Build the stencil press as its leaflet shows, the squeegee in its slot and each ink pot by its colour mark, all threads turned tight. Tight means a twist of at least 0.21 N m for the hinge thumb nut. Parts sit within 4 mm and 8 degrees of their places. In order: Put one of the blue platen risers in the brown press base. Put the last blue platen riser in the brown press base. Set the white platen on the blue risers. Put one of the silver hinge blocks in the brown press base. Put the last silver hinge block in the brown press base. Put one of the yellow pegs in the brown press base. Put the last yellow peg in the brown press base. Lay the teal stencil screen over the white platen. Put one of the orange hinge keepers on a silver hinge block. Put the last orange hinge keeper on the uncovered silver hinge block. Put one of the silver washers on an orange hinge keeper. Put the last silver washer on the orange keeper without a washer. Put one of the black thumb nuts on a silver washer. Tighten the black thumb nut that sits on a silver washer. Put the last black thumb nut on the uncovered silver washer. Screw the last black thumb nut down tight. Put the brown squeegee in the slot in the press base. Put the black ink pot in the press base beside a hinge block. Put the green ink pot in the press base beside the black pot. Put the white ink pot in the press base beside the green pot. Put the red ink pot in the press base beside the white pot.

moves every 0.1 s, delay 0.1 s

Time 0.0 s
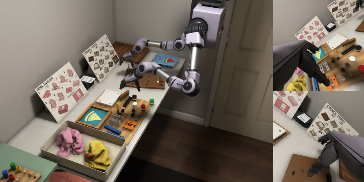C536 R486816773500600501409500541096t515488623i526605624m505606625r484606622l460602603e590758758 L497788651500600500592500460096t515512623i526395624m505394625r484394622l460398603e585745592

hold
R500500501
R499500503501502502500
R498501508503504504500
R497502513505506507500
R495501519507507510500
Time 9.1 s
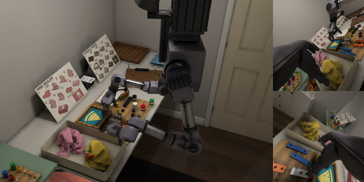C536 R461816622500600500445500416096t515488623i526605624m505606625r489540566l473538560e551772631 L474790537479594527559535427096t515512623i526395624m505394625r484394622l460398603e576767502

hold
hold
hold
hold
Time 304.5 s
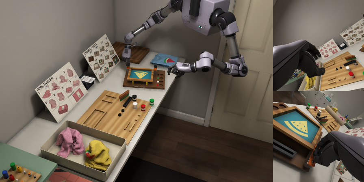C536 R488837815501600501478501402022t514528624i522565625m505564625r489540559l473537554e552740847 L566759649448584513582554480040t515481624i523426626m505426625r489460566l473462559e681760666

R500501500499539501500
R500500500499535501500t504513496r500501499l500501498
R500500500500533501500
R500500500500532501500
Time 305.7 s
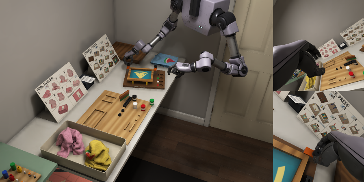C536 R488837815500600500405500530022t515528624i522566625m505564625r488543556l472540550e580755841 L566759649448584512582554480040t515481624i523426626m505426625r489460566l473462559e680761667

R499500500501563500500
R499500500501563500500
R499500500501563500500
R499500500501563499500
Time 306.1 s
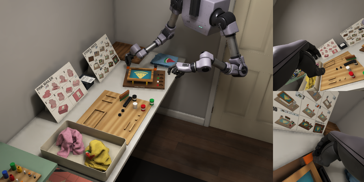C536 R488838815500600499453501588022t515528624i522565625m505563625r488543556l472540550e574765822 L566759649448584512582554480040t515481624i523426626m505426625r489460566l473462559e680761667

R499500500501562499500
R499499500501564499500
R500499500500563499500
R500499500500560499500
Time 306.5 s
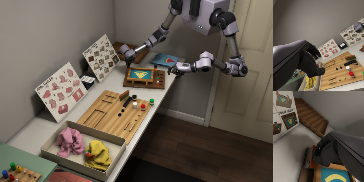C536 R488838815499600500549501587022t515528624i522565625m505564625r488543556l472540550e555765808 L566759649448584512582554480040t515481624i523426626m505426625r489460566l473462559e680761667

R500499500500541499500
R500499500500517499500
R500499500500504499500
hold
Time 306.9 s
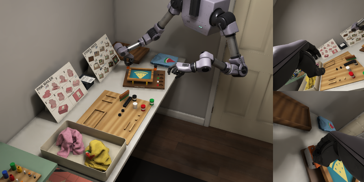C536 R488838815500600500583500556022t515528624i522565625m505564625r488543556l472540550e543759805 L566759649448584512582554480040t515481624i523426626m505426625r489460566l473462559e680761666

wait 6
Rt501508498i500496499m500498499
Rt500501500i500499500m500499500
Rt500499500i500501500m500501500
hold
Rt500499500i500501500m500501500
Ri500501500m500501500
Rt500496500i500504500m500505500
Rt500495500i500505500m500507500r500498504l500499504
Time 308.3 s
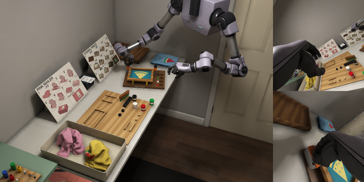C536 R488837815500600500583500555026t515526624i522567625m505565625r488543556l472540550e542759805 L566759649448584512582554480040t515481624i523426626m505426625r489460566l473462559e680761666

Rt500496500r500499505l500499505
Rt500499500r500499505l500499505
R499500500500489500500r500499506l500499504
R499500500500466500500r500499505l500499504
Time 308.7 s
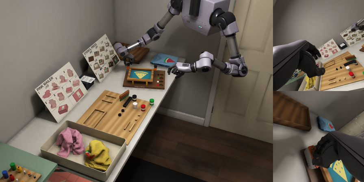C536 R488837815500600500583500555036t515521624i523572626m505572625r488541560l473539554e542759805 L566759649448584512582554480040t515481624i523426626m505426625r489460566l473462559e680761666

R501501499500447500500r500499504
R502501499500439500500
R500500500500438501500
R500500500500437501500
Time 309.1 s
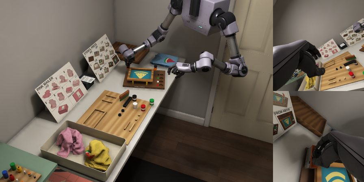C536 R488837815501600500535500594036t515522624i523572626m505572625r489540566l473538559e555765808 L566759649448584512582554480040t515481624i523426626m505426625r489460566l473462559e680761666

R501500500500437501500
R501500499500436501500
R500500500500437501500
R500500500499438501500
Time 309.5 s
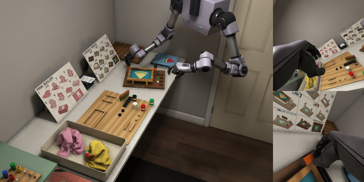C536 R488837815501600500449500586036t515522624i523572626m505572625r489540566l473538559e574765822 L566759649448584513582554480040t515481624i523426626m505426625r489460566l473462559e680760666

R501499500499438501500
R501499500499438500500
R501499500499443500500
R500499500498453501500
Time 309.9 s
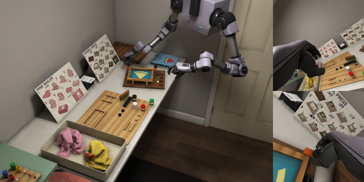C536 R488838815501600501401501516036t515522624i523572626m505572625r489540566l473538559e580754841 L566759649448584513582554480040t515481624i523426626m505426625r489460566l473462559e680760666

R500499500498463501500
R500500501499466500500
R499499501499468500500
R499499501499469500500
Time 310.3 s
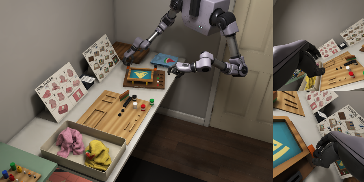C536 R489838815500600501410500457036t515522624i523572626m505572625r489540566l473538559e575746850 L566759649448584512582554480040t515481624i523426626m505426625r489460566l473462559e680760666

R500499500500469499500
R499499500500469499500
R499499499500466499500
R500499499499462499500
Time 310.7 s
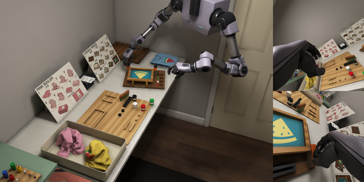C536 R489838815500600501436501423036t515522624i523572626m505572625r489540566l473538559e564739854 L566759649448584512582554480040t515481624i523426626m505426625r489460566l473462559e680761666

R500498499499459499500
R499498499499453499500
R499499500499444499500
R499499499500439499500
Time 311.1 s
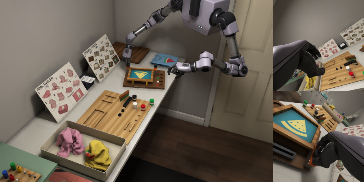C536 R489838816499600501480501402036t515522624i523572626m505572625r489540566l473538559e552740847 L566759649448584512582554480040t515481624i523426626m505426625r489460566l473462559e680761667

R500499499500438499500i500499500
R500499499500453498500t500503500i500496500m500497500
R500498499501476498500t500507500i499494500m500493500
R501499500t500510500i499494500m500490500
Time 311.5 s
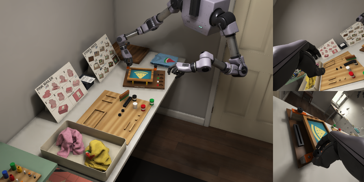C536 R488837815499600499563500423034t515522624i523571626m505572625r489540566l473538559e539748827 L566759649448584512582554480040t515481624i523426626m505426625r489460566l473462559e680761667

R501500501501499499500t500504500i499494500m500495500
Rt500499500i500498500m500500499
Rt501505499i500497499m500498499r500500499
Rt501512497i500495498m500495498r500500497l500500497
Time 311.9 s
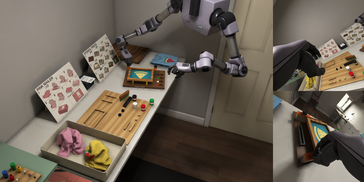C536 R488837815500600500568500427024t515527625i522566626m505566626r489540566l473538559e537748824 L566759649448584512582554480040t515481624i523426626m505426625r489460566l473462559e680761666

Rt501511498m500496499
R500500500500516500500i500494499m500495499r500500497
R500501500500539500500r500500497l500500498
R500500500500556500500t501511497l500500498
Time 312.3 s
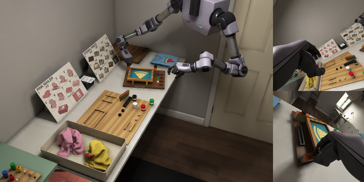C536 R488837815500600500567500426023t515528624i522565625m505565625r489540563l473538556e538748826 L566759649448584512582554480040t515481624i523426626m505426625r489460566l473462559e680760666

R500500500500562500500t501512497i499493498m500494498r500500497l500500498
R501500500499559501500t501513497i499492498l500501498
R501501500499551501500t501514496m500493497r500501497l500501498
R500501500500544501500t502514496l500501498
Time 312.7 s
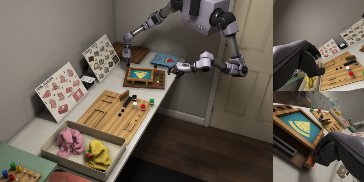C536 R488837815500600501487501401022t515528624i522565626m505565625r489540559l473538554e552740847 L566759649448584513582554480040t515481624i523426626m505426625r489460566l473462559e681760666

R500501500500540501500r500501498l500501498
R500501500499535501500m500494498r500501499
R500500500499532501500
R500500500500531501500
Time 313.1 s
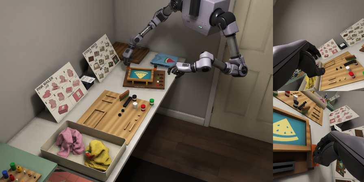C536 R488837815501600501440501420022t515528624i522565626m505565625r488541557l472539552e563739854 L566759649448584512582554480040t515481624i523426626m505426625r489460566l473462559e680760666

R500500499500532501500r500501499
R500500499500533501500
R500500499501534501500
R500501499501536501500
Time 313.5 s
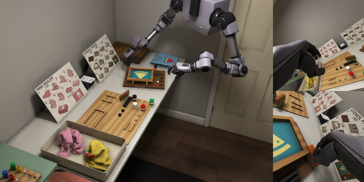C536 R488837815501600500409501459022t514529624i522566626m505565625r488542556l472540551e574746850 L566759649448584512582554480040t515481624i523426626m505426625r489460566l473462559e680761666

R499501500501544501500
R499501500500555501500
R499500500500561501500
R499500500501563500500
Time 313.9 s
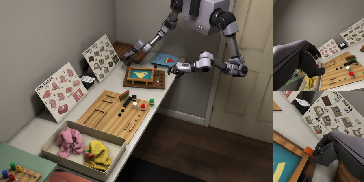C536 R488837815500600499402501519022t514528624i522565626m505565625r488543556l472540551e580755841 L566759649448584512582554480040t515481624i523426626m505426625r489460566l473462559e680761667

R499500500501564500500
R499500500501564499500
R500500500501563499500
R500500500501564499500
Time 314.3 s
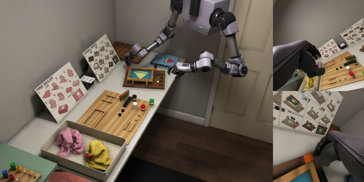C536 R488837815499600499453501588022t514528624i522565626m505565625r488543556l472540551e574765822 L566759649448584512582554480040t515481624i523426626m505426625r489460566l473462559e680761667

R500500500501562499500
R500500500501562498500
R500500500501564498500
R500500500500559499500
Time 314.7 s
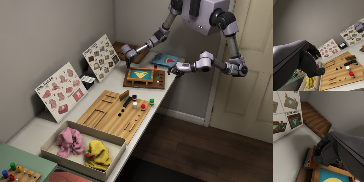C536 R488838815499600499529501596022t514528624i522565626m505565625r488543556l472540551e555764808 L566759649448584512582554480040t515481624i523426626m505426625r489460566l473462559e680761667

R501500500500540499500
R501499499500518499500
hold
R500500500
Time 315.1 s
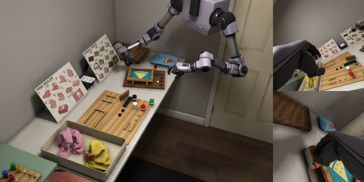C536 R488837815500600500583500555022t515528624i522565626m505565625r488543556l472540551e542759805 L566759649448584512582554480040t515481624i523426626m505426625r489460566l473462559e680761666

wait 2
Rt502511497i499493498m500495498
Rt501504499i500498499m500498499
Rt500499500i500501500m500501500
hold
Ri500501500m500501500
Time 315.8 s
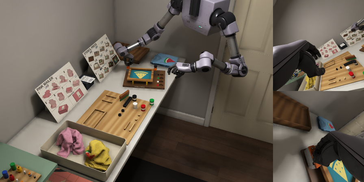C536 R488837815500600500583500555025t515527624i522567626m505566625r488543556l472540551e542759804 L566759649448584512582554480040t515481624i523426626m505426625r489460566l473462559e680761666

Rt500499500i500501500m500501500
Rt500497500i500503500m500503500
Rt500494500i501507500m500506500r500499502l500499502
Rt500495500i500505500m500505500r500499505l500499504
Rt500498500r500499506l500499505
R500500500500497500500r500499506l500499505
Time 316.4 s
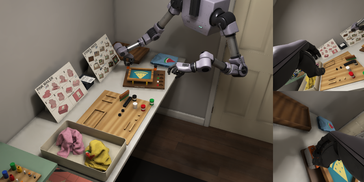C536 R488837815500600500583500555036t515521624i523573626m505572625r488541559l473539554e542759804 L566759649448584512582554480040t515481624i523426626m505426625r489460566l473462559e680761666

R500500500500478500500r500499505l500499504
R500501499500455500500i500499499r500499504
R501502499500441500500
R501501499500437500500l500500501
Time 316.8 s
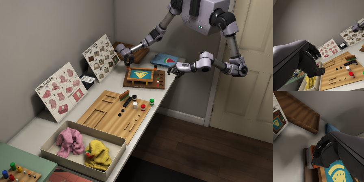C536 R488838815500600500555500584036t515522624i523572625m505573625r489540565l473538559e548762805 L566759649448584512582554480040t515481624i523426626m505426625r489460566l473462559e680761666

R501500500500437501500
R501500500500436501500
R501500500500436501500
R500500500500437501500
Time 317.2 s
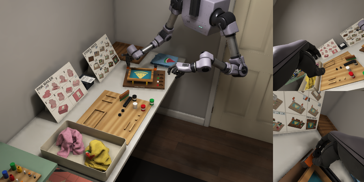C536 R488838815501600500469500595036t515522624i523572625m505573625r489540566l473538559e568766816 L566759649448584513582554480040t515481624i523426626m505426625r489460566l473462559e680760666

R500499500500437501500
R501499500499437501500
R501499500499437500500
R501500500499438500500
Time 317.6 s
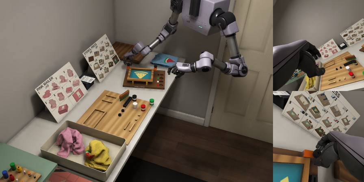C536 R488838815501600501412500547036t515522624i523572625m505573625r489540566l473538559e580759834 L566759649448584513582554480040t515481624i523426626m505426625r489460566l473462559e680760666

R500499500499447501500
R500499500498459501500
R500499500498465500500
R500500501499468500500
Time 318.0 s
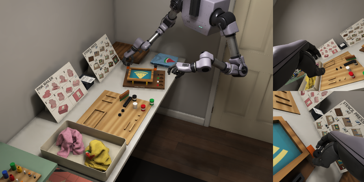C536 R488838815500600500405500468036t515522624i523572625m505573625r489540566l473538559e577749847 L566759649448584512582554480040t515481624i523426626m505426625r489460566l473462559e680760666

R500499501500468500500
R500499501500468500500
R499499500500469499500
R499499500500468499500
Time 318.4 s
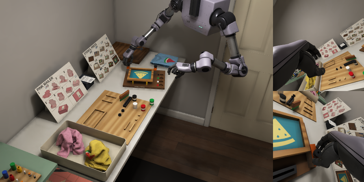C536 R489838815499600501429500430036t515522624i523572625m505573625r489540566l473538559e568741853 L566759649448584512582554480040t515481624i523426626m505426625r489460566l473462559e680761666

R500499499499464499500
R500498499499461499500
R499498499499458499500
R499499500500449499500
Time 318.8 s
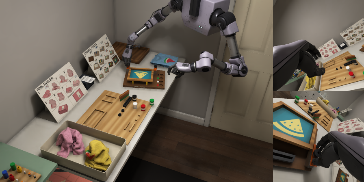C536 R488838815499600501473500404036t515522624i523572625m505573625r489540566l473538559e556739851 L566759649448584512582554480040t515481624i523426626m505426625r489460566l473462559e680761666

R500500500500442499500
R500500499500439498500
R501499499501444498500t500502500m500498500
R501498499501464498500t500505500i500496500m500494500
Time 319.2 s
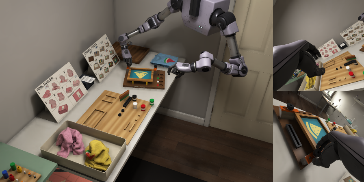C536 R488838815498600499551500414036t515522624i523572625m505573625r489540566l473538559e543746834 L566759649448584512582554480040t515481624i523426626m505426625r489460566l473462559e680761667

R501499500t500509500i499493500m500491500
Rt500504500i499491500m500495500
Rt500499500i500497500m500495500
Rt501502499i500501500m500499499
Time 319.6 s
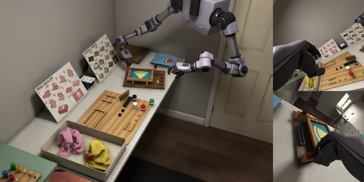C536 R488837815500600500568500426025t514526625i522566625m505566626r489540566l473538559e537748824 L566759649448584512582554480040t515481624i523426626m505426625r489460566l473462559e680761666

Rt501509498i500500499m500497499r500500499l500500499
Rt501515497i500496499m500496498r500500497l500500497
R500500500500505500500t501511497i500496499
R500500500500527500500t501510498r500500497
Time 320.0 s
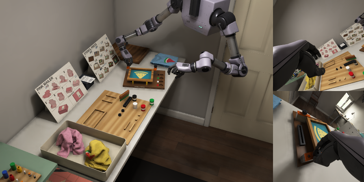C536 R488838815500600500567500426023t515528624i522566625m505565625r489540564l473538558e537749824 L566759649448584512582554480040t515481624i523426626m505426625r489460566l473462559e680761666

R500501500500549500500t501511497i500496499m500494498r500500497l500500498
R501500500500560500500t501512497l500500498
R501500499499561500500t501513497i500495499m500493498r500500497l500500498
R501500499499554501500i500494499l500501498
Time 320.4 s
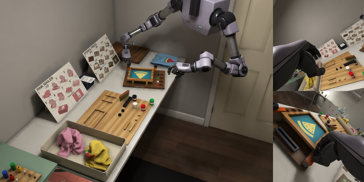C536 R488838815500600501518501402022t515528624i522566625m505565625r489540561l473538555e547744840 L566759649448584513582554480040t515481624i523426626m505426625r489460566l473462559e680760666

R501500500499546501500r500501497l500501498
R501501500499542501500t502514496l500501498
R500501500500537501500r500501498l500501498
R500500500500534501500
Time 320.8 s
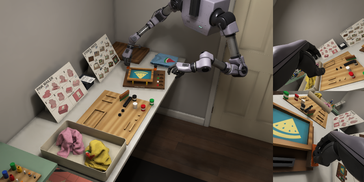C536 R488838815501600500445501417022t514528624i522566625m505565625r488541557l473539553e559738852 L566759649448584512582554480040t515481624i523426626m505426625r489460566l473462559e680760666

R500500499500531501500
R500500499500532501500r500501499l500501499
R500500499500532501500
R500500499500533501500
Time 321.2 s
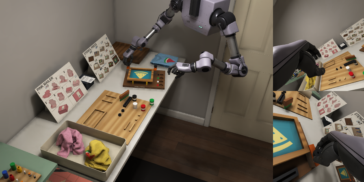C536 R488838815501600500414501449022t514529624i522566625m505565626r488542556l472540551e571743852 L566759649448584512582554480040t515481624i523426626m505426625r489460566l473462559e680761666

R499500499501534501500
R499501499501539501500
R499501499501550501500
R499500500501559501500
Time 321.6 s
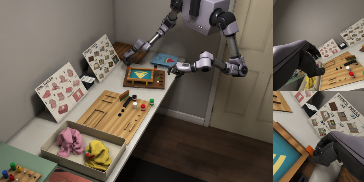C536 R488838815501600500400501499022t514529624i522566625m505565626r488542556l472540551e578751846 L566759649448584512582554480040t515481624i523426626m505426625r489460566l473462559e680761666

R499500500501562501500
R499500500501563500500
R499500500501562500500
R499500500501563499500
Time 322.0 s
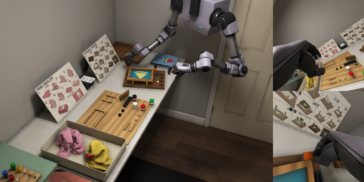C536 R488838815500600499435501576022t514528624i522566625m505565625r488542556l472540551e578762829 L566759649448584512582554480040t515481624i523426626m505426625r489460566l473462559e680761667

R499500500501564499500
R499500500501563499500
R500500500501562499500
R500500500501563498500
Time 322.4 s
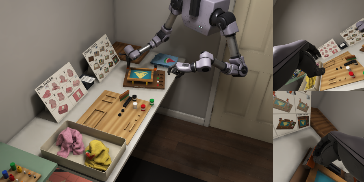C536 R488838815499600499507501600022t514528624i522565625m505565625r488542556l472540551e563766812 L566759649448584512582554480040t515481624i523426626m505426625r489460566l473462559e680761667

R500500500500563498500
R500499500500552499500
R500499500500528499500
R500500500500510499500
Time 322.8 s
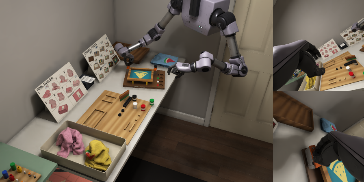C536 R488838815499600500578501562022t514528624i522565625m505565625r488542556l472540551e544760805 L566759649448584512582554480040t515481624i523426626m505426625r489460566l473462559e680761667

Rt502508498i500496499m500494498r500501500
hold
Rt501505499i500498499m500497499
Rt500501500i500499500m500499500r500499500
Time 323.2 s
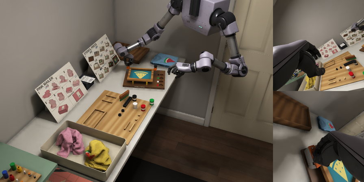C536 R488838815500600500583500555024t514527624i522566625m505566626r488543556l472540551e542759804 L566759649448584512582554480040t515481624i523426626m505426625r489460566l473462559e680761666

Rt499500500i500501500m500501500
Rm500501500
Rt500499500i500501500m500501500
Ri500501500m500501500
Rt500495500i500505500m500505500
Rt501495500i501506500m500506500r500499504l500498504
Ri500504500m500504500r500498506l500499504
Rr500498506l500499504
